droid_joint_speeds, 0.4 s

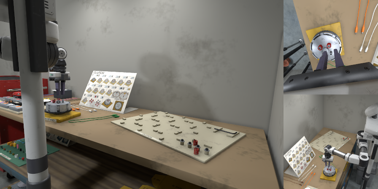R joints -101 95 89 121 85 88 66, 556 266 140, 1 0 -100, 100 7 1, 22. Torso joints 680. Base. Camera -174 -592 299, 90 42 -14, 43 -90 4

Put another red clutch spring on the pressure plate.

[0.43, 0.03, -0.05, 0.22, -0.04, 0.00, -0.75, 0.78, -0.001, 0.000, 0.000, 0.000]
